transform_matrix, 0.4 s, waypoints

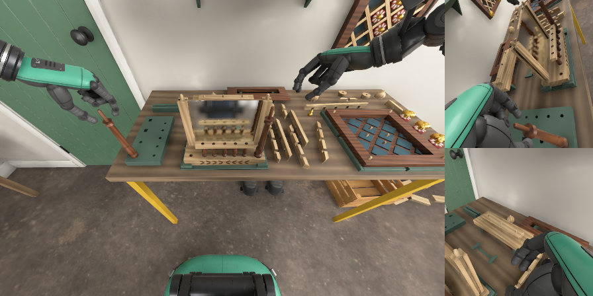R 552 -221 210, -19 53 -82, 94 35 0, 28, tips 14 25 124, 24 68 125, 6 68 125, -10 40 66, -22 39 59. L 472 293 191, 8 -1 -100, -51 86 -6, 19, tips 15 -23 124, 15 -71 125, 7 -43 73, -10 -40 66, -21 -39 60. Base. Head 0 38. Camera 181 0 424, 63 0 -78, 0 -100 0
right matrix: -0.289 0.938 -0.194 0.552 0.771 0.348 0.533 -0.221 0.567 0.004 -0.824 0.210; gripper: 0.028; thumb: 0.014 0.025 0.124; index: 0.024 0.068 0.125; middle: 0.006 0.068 0.125; ring: -0.010 0.040 0.066; little: -0.022 0.039 0.059
left matrix: -0.858 -0.507 0.084 0.472 -0.510 0.860 -0.015 0.293 -0.065 -0.055 -0.996 0.191; gripper: 0.019; thumb: 0.015 -0.023 0.124; index: 0.015 -0.071 0.125; middle: 0.007 -0.043 0.073; ring: -0.010 -0.040 0.066; little: -0.021 -0.039 0.060
base: 0.000 0.000 0.000
head: 0.000 0.668

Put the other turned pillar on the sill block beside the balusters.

right gripper: 0.029; thumb: 0.015 0.024 0.124; index: 0.024 0.069 0.125
left matrix: -0.857 -0.506 0.093 0.471 -0.510 0.860 -0.014 0.293 -0.073 -0.060 -0.996 0.174; gripper: 0.014; thumb: 0.015 -0.027 0.124; index: 0.015 -0.068 0.125; middle: 0.007 -0.043 0.074; ring: -0.010 -0.040 0.065; little: -0.021 -0.039 0.059
head: 0.003 0.667
